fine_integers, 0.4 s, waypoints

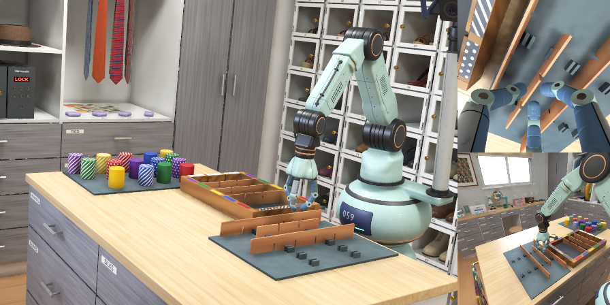R 460 92 99, 3 -1 -100, 3 100 -1, 21, tips 0 -19 146, 16 9 146, -16 9 146. Base. Camera 1700 1334 601, -60 -77 -20, -80 59 10
46045,9242,9942,456,31072,-203,2132,0,-1900,14634,1620,926,14625,-1572,942,14624,0,0,0

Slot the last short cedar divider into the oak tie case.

48877,10313,7304,530,31423,-14,2175,0,-1914,14635,1666,941,14642,-1604,974,14640,-5,-29,0
